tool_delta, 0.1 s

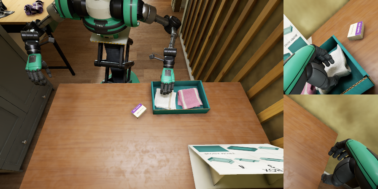R -512 605 494, 12 97 -22, 10 -23 -97, 53, tips 15 13 124, 21 81 125, 4 82 125, -13 81 121, -28 83 110. L 127 717 503, -5 98 -20, 10 20 97, 32, tips 16 -23 125, 21 -70 125, 4 -71 125, -13 -71 122, -28 -72 110. Base. Camera 774, 0 84 55, 100 0 0

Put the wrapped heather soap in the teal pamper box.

R500500500500500500501t500500500i500499500m500500500r500499500 L501503477498501500507t499504500i500495500m500496500r500495500l500495500 B500500500
